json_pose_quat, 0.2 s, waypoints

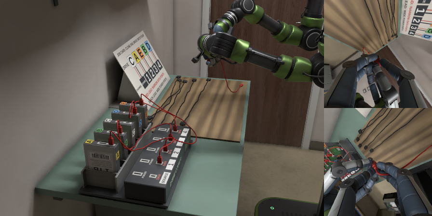R 480 41 266, 26 27 -92, -52 -77 -38, 2, tips 0 -12 145, 12 5 147, -12 9 148. L 498 58 262, 8 -75 -66, 77 -38 52, 8, tips 0 13 147, 12 -10 147, -12 -15 149. Base. Camera 330 1424 690, 23 -87 -43, -97 -25 -2
{"right": {"position": [0.480, 0.041, 0.266], "rotation": [0.173, -0.936, 0.294, -0.087], "gripper": 0.002, "thumb": [0.000, -0.012, 0.145], "index": [0.012, 0.005, 0.147], "middle": [-0.012, 0.009, 0.148]}, "left": {"position": [0.498, 0.058, 0.262], "rotation": [0.387, 0.818, 0.400, -0.142], "gripper": 0.008, "thumb": [0.000, 0.013, 0.147], "index": [0.012, -0.010, 0.147], "middle": [-0.012, -0.015, 0.149]}, "base": [0.000, 0.000, 0.000]}

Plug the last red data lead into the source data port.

{"right": {"position": [0.481, 0.040, 0.266], "rotation": [0.173, -0.936, 0.295, -0.088], "gripper": 0.000, "thumb": [0.000, -0.002, 0.141], "index": [0.012, -0.002, 0.144], "middle": [-0.012, -0.003, 0.143]}, "left": {"position": [0.500, 0.075, 0.260], "rotation": [0.387, 0.818, 0.402, -0.142], "gripper": 0.024, "thumb": [0.000, 0.022, 0.146], "index": [0.012, -0.020, 0.147], "middle": [-0.012, -0.026, 0.148]}}
